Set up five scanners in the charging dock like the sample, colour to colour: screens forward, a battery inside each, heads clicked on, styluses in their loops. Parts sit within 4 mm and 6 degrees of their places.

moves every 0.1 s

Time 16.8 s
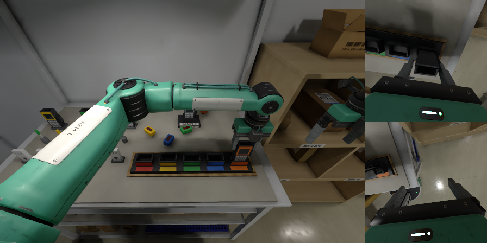C542 R613590325500600500600500499110e659549245 L556610337500600500600500500063e463555335

L496474499
L490469499
L478477500
L465488500500500500488
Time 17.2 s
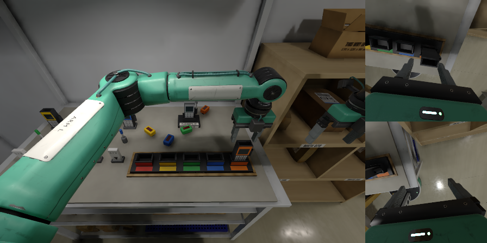C542 R613590325500600500600500499110e659549245 L552599337500600501600500500063e458551336

L453499501e458499507
L446503501e450501506
L443504500e447502503
L444505500
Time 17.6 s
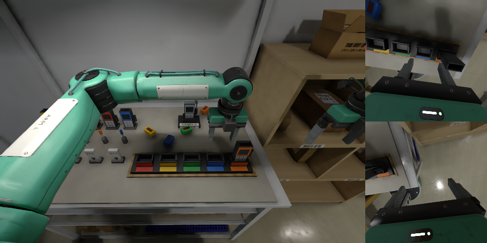C542 R613590325500600500600500499110e659549245 L531600338501600501600499500063e438551338

L443506501
L443504501
L442506500
L443505501
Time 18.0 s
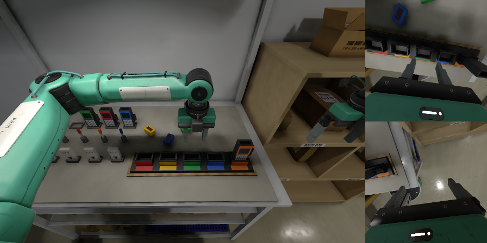C542 R613589325500600500600500499110e659548245 L508602338501600501600499500051e415553336

L443505501e448502484
L444505501
L444506501
L443506501
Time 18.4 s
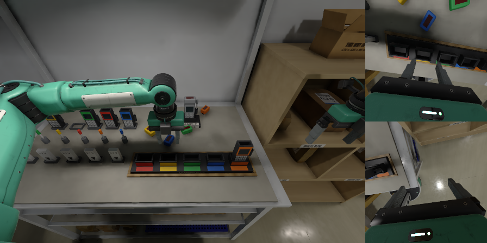C542 R614590325500600500600500499110e660549245 L484605339501600500600499500051e392555328

L444505502
L444505502
L444505501e458502466
L443505501500500501500e457500462
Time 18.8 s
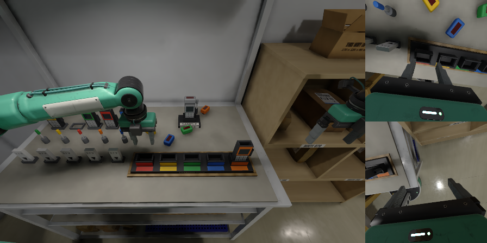C542 R614590325500600500600500499110e660549245 L461608341501600500600499500051e371558314

L443505502e461501461
L445505502e466503461
L451507502
L461509501
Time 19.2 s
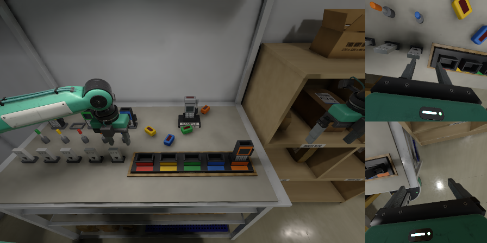C542 R614590325500600500600500499110e660549245 L438610342500600500600500500051e356558298

L474509501
L485507500
L493504499
L498501499
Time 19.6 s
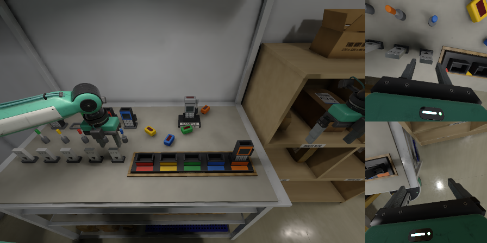C542 R614590325500600500600500499110e660549245 L430613342500600500600500500051e352559292

hold
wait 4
L501500500
hold
hold
